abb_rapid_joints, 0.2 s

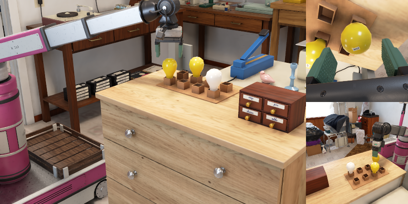R joints 67 106 186 227 0 -106 -102, 291 -848 133, 0 0 -100, -57 82 0, 76. Camera -872 -1907 574, 66 65 -38, 70 -72 -3
MoveAbsJ [67.5,105.7,186.0,227.4,0.0,-105.9,-102.1], vmax, fine, tool0;
g_MoveTo 76.5;

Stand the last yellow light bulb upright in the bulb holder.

MoveAbsJ [67.5,108.2,192.8,233.6,0.0,-108.4,-102.1], vmax, fine, tool0;
